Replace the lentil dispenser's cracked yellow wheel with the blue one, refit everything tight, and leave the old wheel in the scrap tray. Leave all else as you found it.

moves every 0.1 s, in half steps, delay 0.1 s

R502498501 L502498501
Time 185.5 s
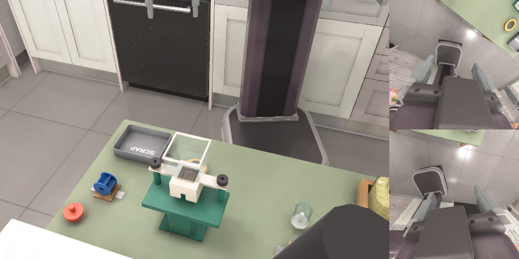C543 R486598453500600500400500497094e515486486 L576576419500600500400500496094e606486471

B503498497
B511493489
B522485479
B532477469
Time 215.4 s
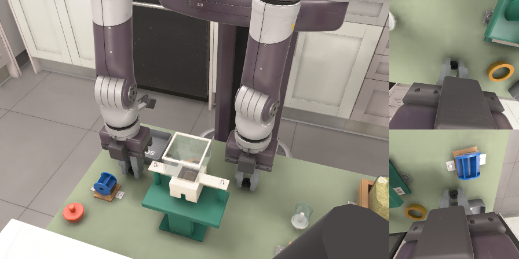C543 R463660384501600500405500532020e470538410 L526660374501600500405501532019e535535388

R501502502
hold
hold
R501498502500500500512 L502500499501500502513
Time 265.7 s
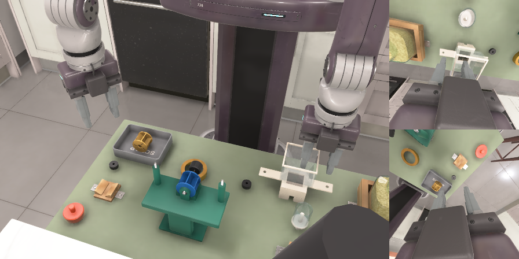C543 R452619385500600500414500449046e467507425 L559639370500600500405500532039e563515386

hold
hold
L501494502
L501478502
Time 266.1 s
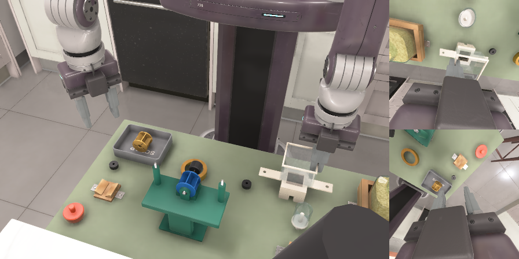C543 R452619385500600500414500449046e467507425 L559639370500600500405500532001e563515386

L500456500
L500426500
L498402501
L496388499
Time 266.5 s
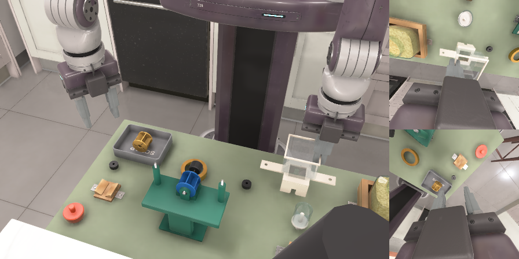C543 R452620385500600500414500449046e467507425 L559631370500600500405500532001e564507391

L487386498
L462398493
L435418486
L408448480
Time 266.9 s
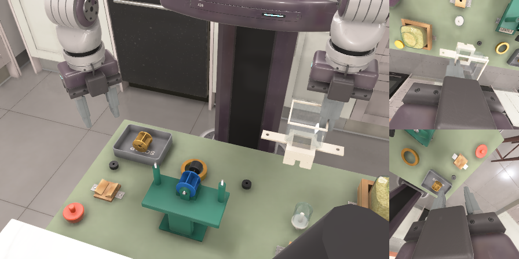C543 R452619385500600500414500449046e467507425 L556608369500600500405500532001e565492405

L393474478
L387492478
L387498478
L387498478
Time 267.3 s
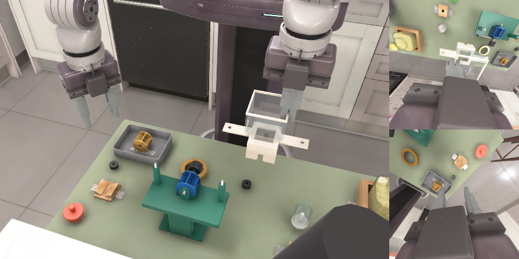C543 R452619385500600500414500449046e467507425 L535601364501600500405501532001e555492406

L387500478
L394510474
L406522474
L437532480
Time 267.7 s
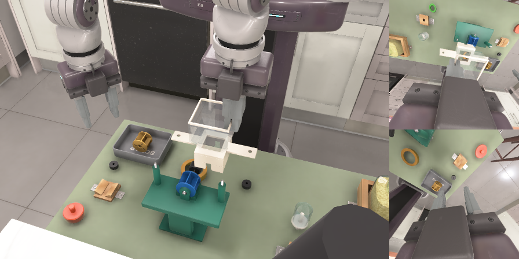C543 R452619385500600500414500449046e467507425 L512602359501600500405501531001e543500402

L467534487
L490522495
L498508499
hold
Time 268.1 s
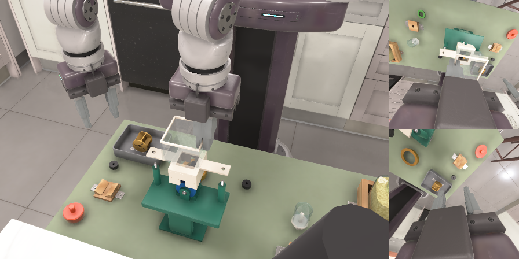C543 R452620385500600500414500449046e467507425 L503608356501600501405501532001e537508398

hold
hold
L502502501
L503508503
L503510503501502502500
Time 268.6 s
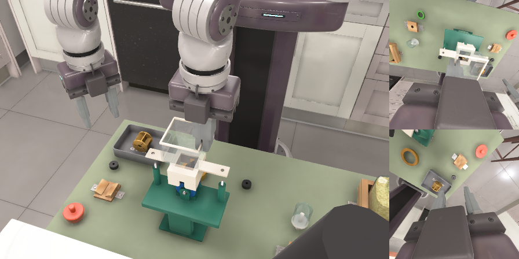C543 R452620385500600500414500449046e467507425 L503608356500600500405500532001e537508398

L502510501
L502508501
L502510501
L501510502
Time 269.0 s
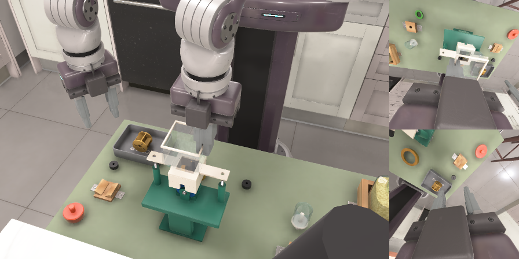C543 R452619385500600500414500449046e467507425 L503611356500600500405499532001e536509397

L501510502
L501508502
L502508501
L502508499
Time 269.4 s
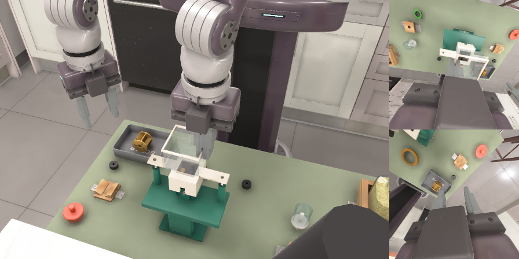C543 R452620385500600500414500449046e467507425 L503614356500600501405499532001e536511397

L502510501
L502510501
L501510502
L501510502
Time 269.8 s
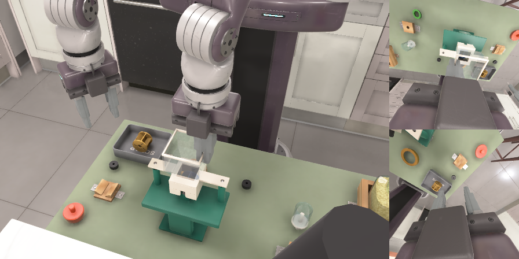C543 R452619385500600500414500449046e467507425 L503616356500600501405499532001e535512396

L501508502
hold
L502502501
hold
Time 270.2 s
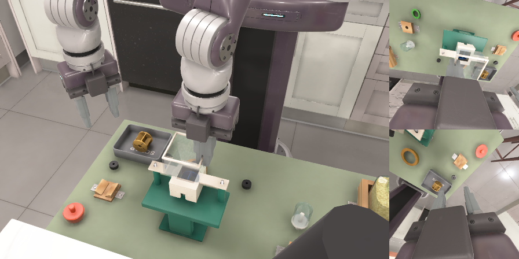C543 R452619385500600500414500449046e467507425 L503618356500600500405500532001e535513395

L502498501
hold
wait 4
R502498501500500500488 L501498502500500500532
hold
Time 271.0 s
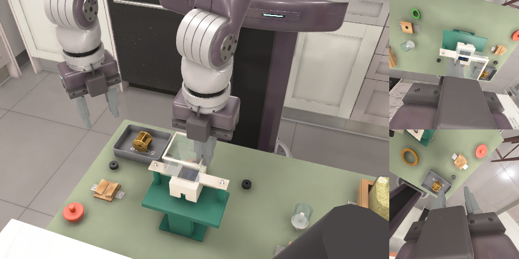C543 R452619385500600500414500449046e467507425 L503618356500600500405500532001e535513396

hold
R501498502
R501500502500502500500 L502494499
R501508504500510500500 L502472499
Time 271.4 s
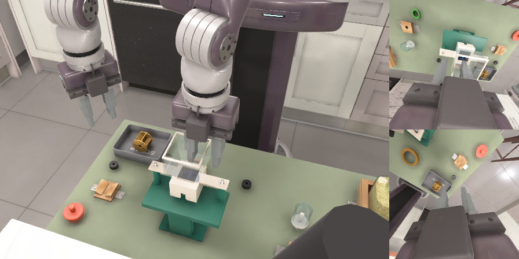C543 R452620385500600500414500449034e467507425 L503618356500600501405500532033e535513396

R501518504500518500500 L507450504
R500530506500526500500 L525448521
R500536508501532502500 L547458538
R500538508499536502500 L569476554
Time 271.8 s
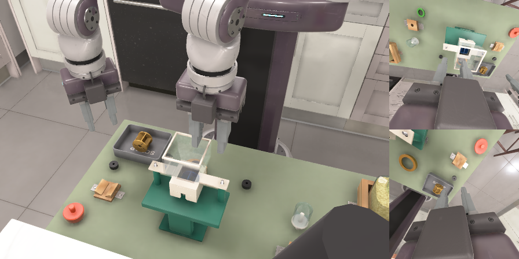C543 R452625386501600500407501462034e466509423 L506609358499600500405499532033e538507399

R502538508498536501500 L584496564499500498500
R500538508500536500500 L585522566
R500540508500536500500 L574548559
R500540506500536500500 L547580538
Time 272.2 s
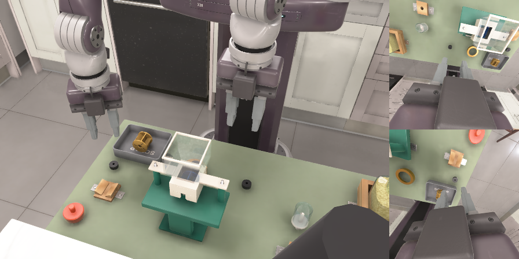C543 R452633387500600501401500488034e465515420 L522610371500600499405500532033e546498405

R500540506500536500500 L520600517
R498540507499536502500 L506610505500498500500
R499540509499536502500 L503612503
R500542508500534500500 L503610503
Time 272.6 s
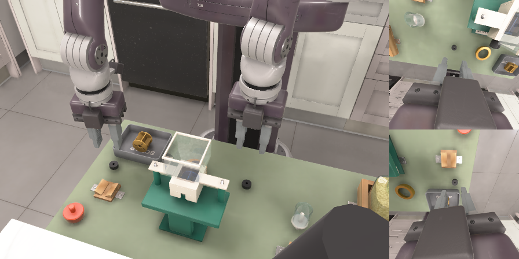C543 R451642388500600500401500515034e463522418 L526632374500600500405500532033e543508398

R502544508500530500500 L501602504
R501544504498518501500 L501578502
R501538504498508501500 L501552502
R501520502 L500524500
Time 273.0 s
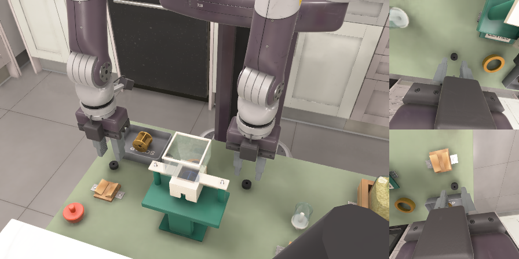C543 R451652389500600500405500532034e462529415 L526651374500600500405500531033e538526391

R502504501500500500500
R502498501 L501500502
hold
R501502502 L501502502
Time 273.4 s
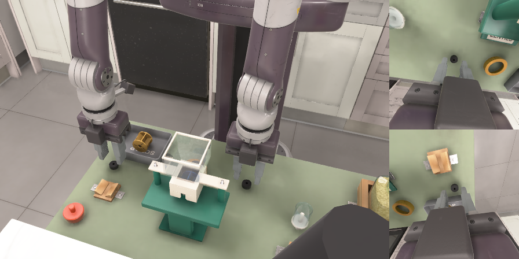C543 R452654390500600500405500533034e461532414 L526653374500600500405500532033e537529390

R498514501 L501514502
R498528501 L503528503
R500532500 L503532503
R500526500 L501528502
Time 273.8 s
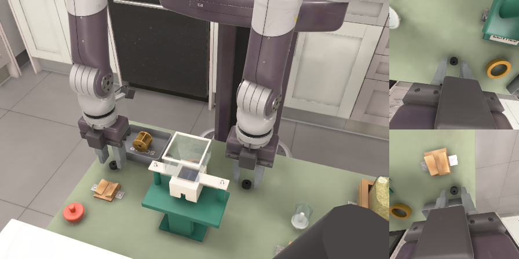C543 R451658390500600500405500533034e461535414 L527658375500600500405500532033e536532389

R501512502 L501514502
hold
hold
hold
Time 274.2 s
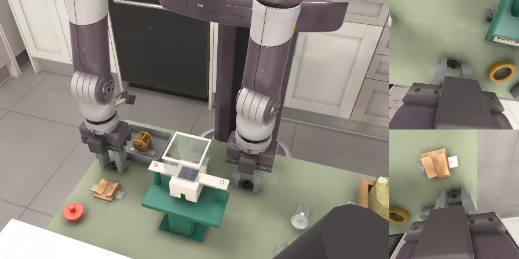C543 R451661390500600500405500533034e460538413 L527660375500600500405500532033e536535389

R502500501500500500480 L500500500500500500480
hold
R501498502
hold
R500494500500500500492 L502494501500500500492
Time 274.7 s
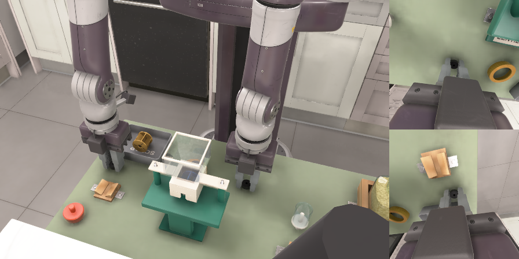C543 R451661390500600500405500533020e460538413 L526660375500600500405500532019e536536389

R502476499 L502478501
R502454501 L501458502
R501424502 L500428500
R501400502500492500500 L501406502500494500500
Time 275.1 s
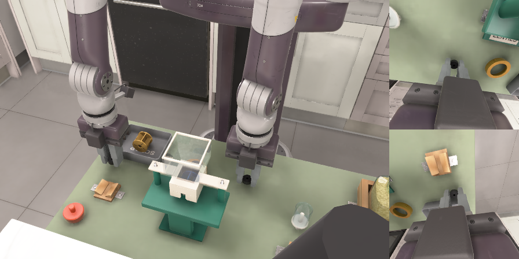C543 R451654390500600500405500533020e461534414 L526654375500600500405500532019e536531390

R502388499500466500500 L501394502500472500500
R505392496500436500500 L499396498502446499500
R512404490502410499500 L495404491502420499500
R520422483502396499500 L489420485502402499500
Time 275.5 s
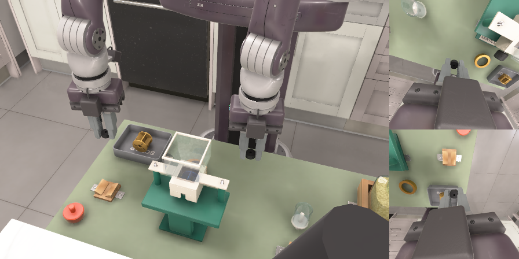C543 R452632389500600499400500501020e464516421 L526633374500600499400500505019e541514396

R530450474500390500500 L484444476502394499500
R536474468500390500500 L478466469500392500500
R539488463500390500500 L475486466500394500500
R541496464500390500500 L472496465500394500500
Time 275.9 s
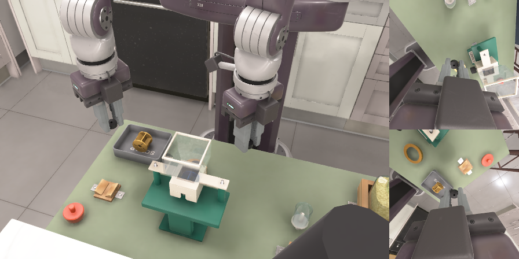C543 R458623383500600500429500429020e469509423 L522623369500600500425500434019e543506399

R543498464499390498500 L474498462500394500500
R543498464499390498500 L474498462498394501500
R543498464499390498500 L474500464498394501500
R543498464498390499500 L472498465498396501500
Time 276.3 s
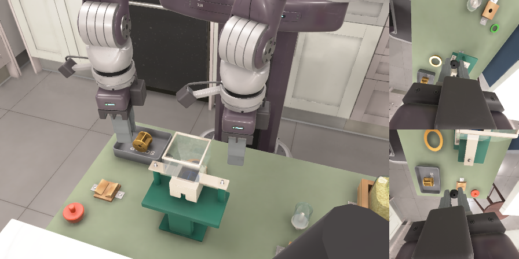C543 R467623375500600500502500400020e474511419 L517623361501600501492501400019e541510396

R543498464498390499500 L475498466498402501500
R541498464500392500500 L478502469498412501500
R540498467500398500500 L486512481500432500500
R535502470499406498500 L493518492500454500500
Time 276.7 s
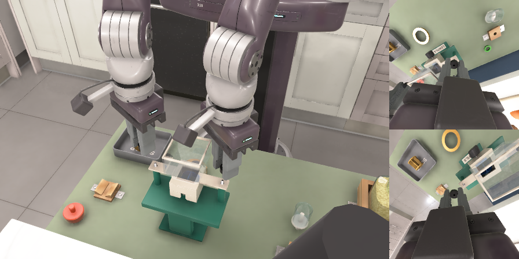C543 R476623367500600501573501432020e480514415 L511623354500600500556500417019e538515393

R523512480498428499500 L498512499498478501500
R514518491498452499500
R506514498500476500500 L501498502
R502502499500492500500 L501498502500500500500
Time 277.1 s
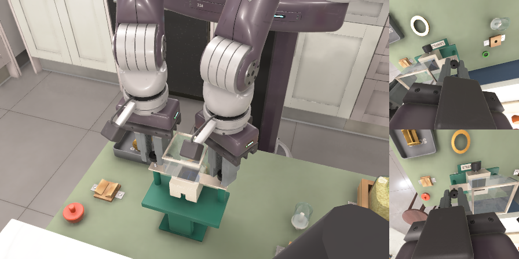C543 R480626364500600500596500472020e483518412 L511626353500600500568500426019e537517392

R501498502
hold
R499500502 L501500502
R498502501 L501502502
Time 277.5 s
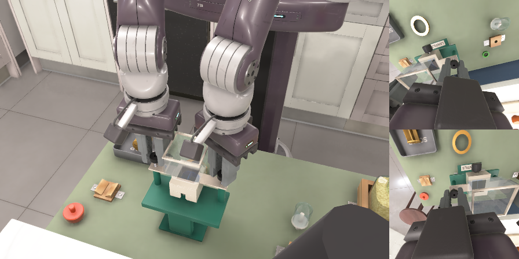C543 R480626364500600500596500473020e483518412 L511626353500600500568500427019e537517392

R498506501 L501506502
R501508502 L501508502
R501510502 L501508502
R501508502 L501508502
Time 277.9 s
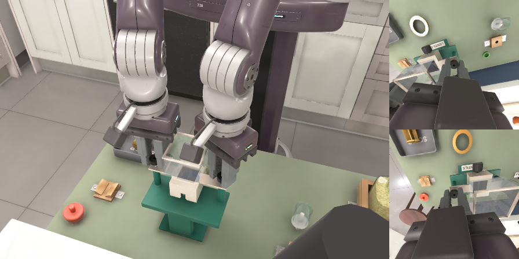C543 R480628364500600500596500473020e483519411 L511627353500600500568500427019e537518391

R501508502 L501508502
hold
L501500502
hold
hold
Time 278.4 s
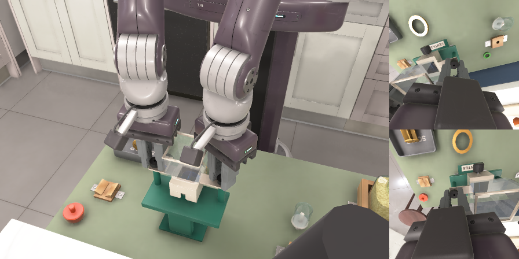C543 R480629363500600500596500473020e483520410 L511629353500600500568500426019e537520391

R501500502499528496500 L501500502501528504500
R501500502498560492500 L501500502502560508500
R501500502499586490500 L501500502501586510500
R501500502501600489500 L501500502500600513500
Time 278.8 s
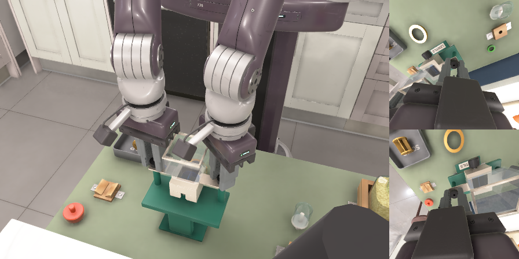C543 R480629363503600499585497447020e482520411 L511629353497600501544502410019e537519391

R502500501503606489500 L501500502498606513500
R502498501505608488500 L502500501495608512500
R502498501505610490500 L502500501492608509500
R502498501508608493500 L502500499489608505500
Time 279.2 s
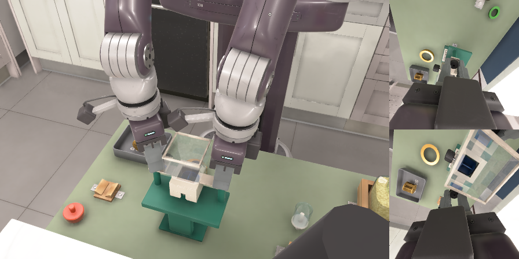C543 R480629364510599497523495403020e480520411 L510629353490599504469501405019e540519390

R501498502511608496500 L502500499487610504500
R501498502511608496500 L502498499487610504500
R502498499513608496500 L502498499487608506500
R502498499513602496500 L500498500487604506500
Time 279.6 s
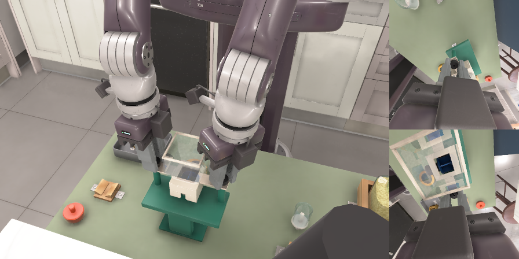C543 R480629364509599495447501415020e479519411 L511629353491600504411494455020e540520390

R502498499510578497500 L500498500489580505500
R502498499505552496500 L500498500493552504500
R500498500505540496500 L500498500497538505500
R500498500505536496500 L500498500497536505500
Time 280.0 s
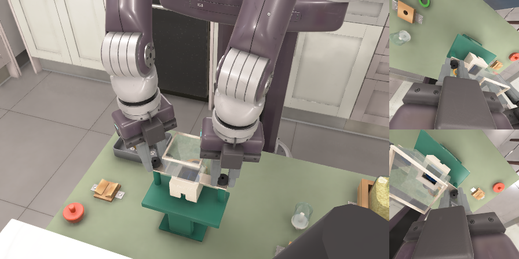C543 R480629364509600496412506453020e480519411 L511629353492600503401491506020e540520390

R502498499505534496500 L500498500495536506500
R502498499503534495500 L500498500495536504500
R500498500503536495500 L500498500497534503500
R500498500503536497500 L500498500497534503500
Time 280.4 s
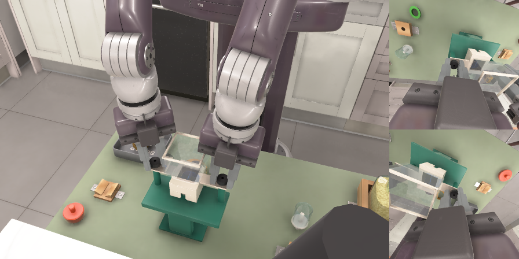C543 R480629364509600496403508477020e480519411 L511629353491600504406491533020e540520390

R500498500505536496500 L500498500495536504500
R500498500505536496500 L500498500495536504500
R500498500503534497500 L500498500497536503500
R500498500503540497500 L500498500497540503500
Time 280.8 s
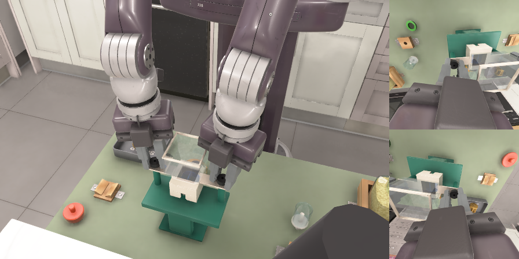C543 R480629364509600497401509504020e480519410 L511629353491600503418491556020e540520390

R500498500505564496500 L500498500493564504500
R500498500509590495500 L500498500491590505500
R500498500509604495500 L500498500489604505500
R500498500509608495500 L500498500489608504500
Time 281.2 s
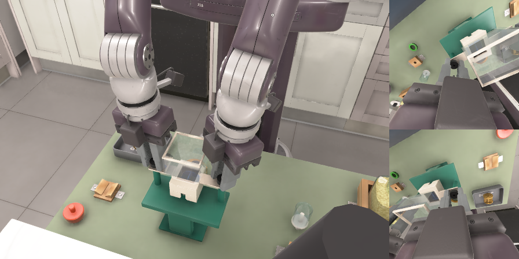C543 R480629364510600498416509554020e479519410 L511629353490599504457492590020e541520390

R500498500510608497500 L500498500487608504500
R500498500511608496500 L498498501487608504500
R500498500511608496500 L498498501489608504500
R498498501510608497500 L498498501489610504500
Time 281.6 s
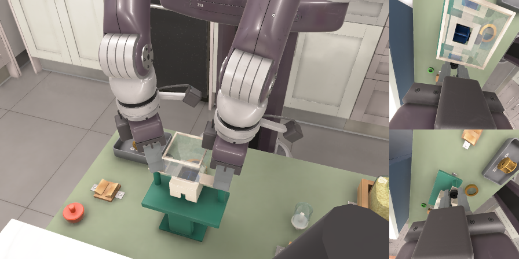C543 R480629364510599497480505598020e479519410 L511629353490599504534500594019e541520390

R498498501510608497500 L498498501487608506500
R498496501511608496500 L500498500485608507500
R499496502513608496500 L501498502485608507500
R499496502513606496500 L501498502487606506500
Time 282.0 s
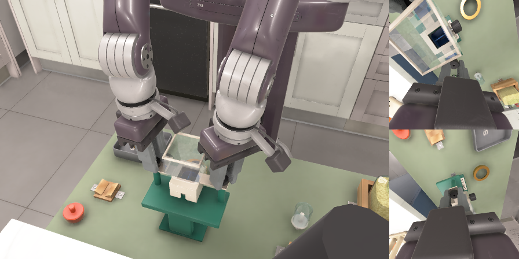C543 R480629363510599496555497583020e479519410 L511629353491600504591506541020e541521391

R499496502511596496500 L501498502490596507500
R501496502510578497500 L501498502492578507500
R501496502508546498500 L501498502495546506500
hold
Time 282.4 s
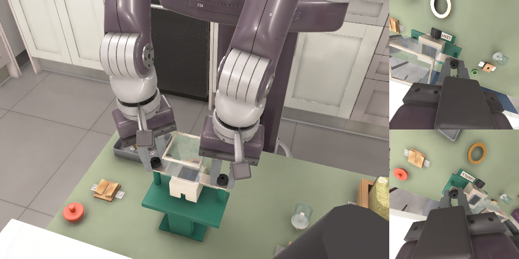C543 R480629363509599496594493534020e479518410 L511629353491600504597510479020e541521391

R501496502501502498500
hold
R501496502499498498510 L501498502499498502510
R501496502499494498508 L501498502501492502508
R501498502499482498500 L501498502502480501500
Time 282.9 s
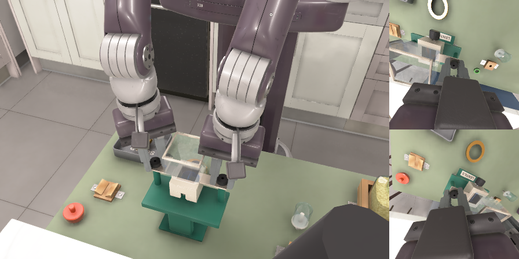C543 R480629363509599496595492531028e479518410 L511629353491600503597510476029e541521391

R501500502496450499500 L500498500504448501500
R501498502492418502500 L500498500508414498500
R501498502490402503500 L501498502510396497500
R501498502489400504500 L501498504511392496500
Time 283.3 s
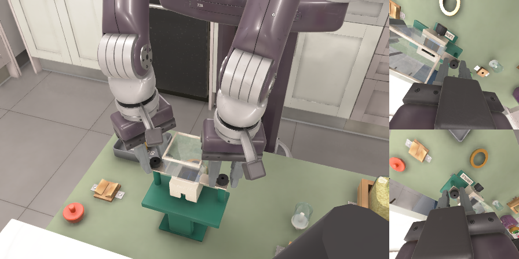C543 R480629363510599497579494561028e479519410 L511629353490599503599510513028e541521391

R501498502489398504500 L501498502511392496500
R501498504490398503500 L501500502511392496500
R501498502490398503500 L501500502511392496500
R501498502490400503500 L501498502511392496500
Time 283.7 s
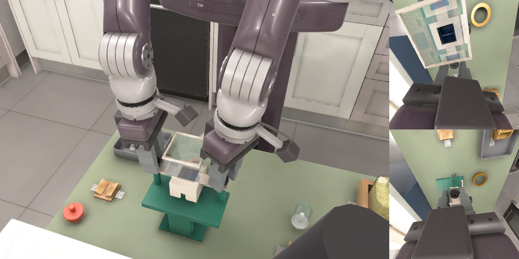C543 R480629363510599497517502599028e479519410 L511629353490599504561503579028e541521391

R501498502490400503500 L501498502511392495500
R501498502490400503500 L501498504511392495500
R501498502489398504500 L501498504510392497500
R501498502489398504500 L501498502510392497500
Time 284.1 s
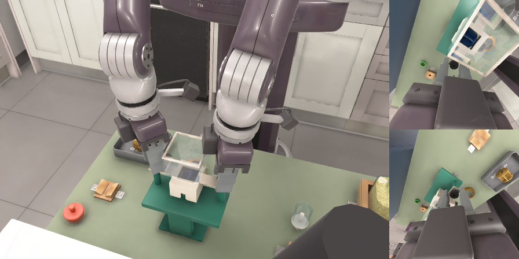C543 R480629364510599497447508584028e479519410 L511629353490599504486495599028e541520390

R501498502490400503500 L500498500511392496500
R501498502490400503500 L501498502511392496500
R501498502490400503500 L502498501511392496500
R501496502490398503500 L502498501511392496500
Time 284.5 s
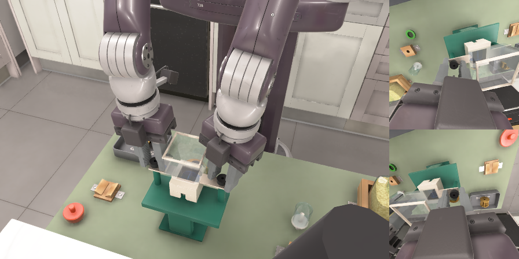C543 R480629364510599497404510526028e479519411 L511629353490599503420490559028e541520390

R501498502490398503500 L501498502510392497500
R501498502489400504500 L501498502510392497500
R501498502489400504500 L501498502511392496500
R501498502489400504500 L501498504511392496500
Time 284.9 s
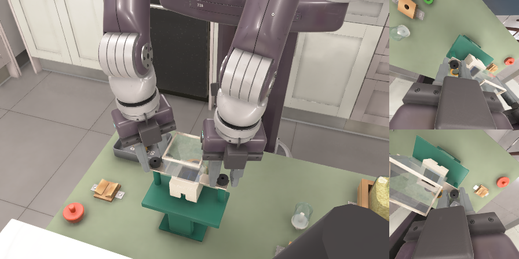C543 R480629364510599497408508462028e479519411 L511629353490599503401490493028e541519390

R501498502490398503500 L501498502511392496500
R501498502490398503500 L501498502511392496500
R501498502489400504500 L501498502511392496500
R501498502489400504500 L501498502509392495500
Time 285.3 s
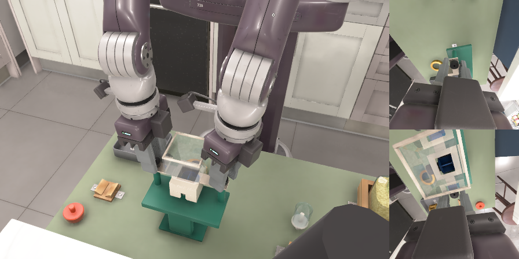C543 R480629364510599497458501409028e479520411 L511629353490599504435496424028e541519390

R501498502490400503500 L501498502509392495500
R501498502490398503500 L501500502511392496500
R501498502489398504500 L501500502511392496500
R501498502489402504500 L502498501510394497500
